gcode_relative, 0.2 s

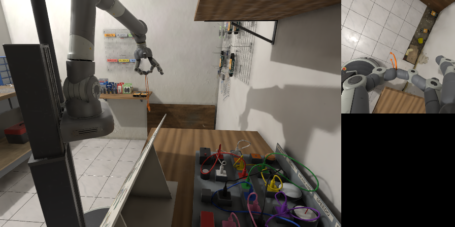R 450 383 1150, 19 19 -96, 98 -10 18, 0, tips 0 -14 158, 30 95 176, 0 4 161, -30 95 176. Base. Camera 87 -882 1336, 37 87 -34, 92 -39 0

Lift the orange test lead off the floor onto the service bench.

G4 P0
